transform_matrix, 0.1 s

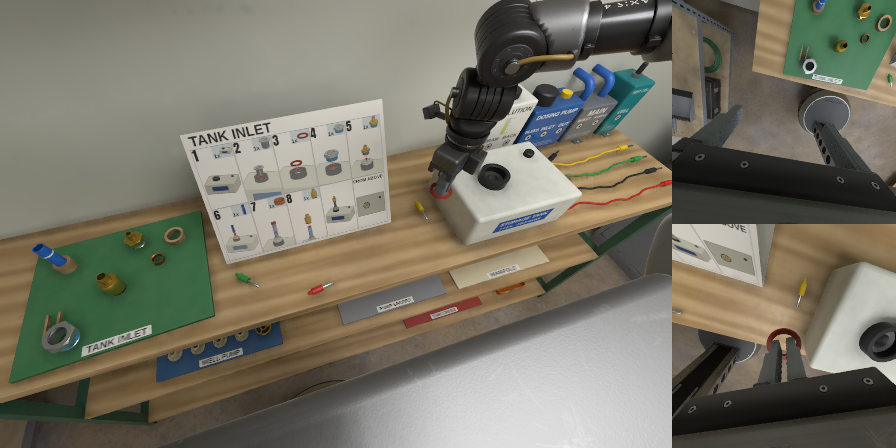R 455 -361 172, -1 0 -100, 48 -88 -1, 8. L 355 534 381, 0 0 -100, 0 -100 0, 110. Base. Camera 119 -23 642, 55 -17 -82, -30 -95 0
right matrix: 0.876 0.481 -0.006 0.455 0.481 -0.876 0.005 -0.361 -0.003 -0.007 -1.000 0.172; gripper: 0.008
left matrix: 1.000 0.000 0.000 0.355 0.000 -1.000 0.000 0.534 0.000 0.000 -1.000 0.381; gripper: 0.110
base: 0.000 0.000 0.000

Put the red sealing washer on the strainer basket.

right matrix: 0.877 0.481 -0.004 0.468 0.481 -0.877 0.000 -0.428 -0.004 -0.002 -1.000 0.184; gripper: 0.011
left matrix: 1.000 0.000 0.000 0.355 0.000 -1.000 0.000 0.535 0.000 0.000 -1.000 0.380
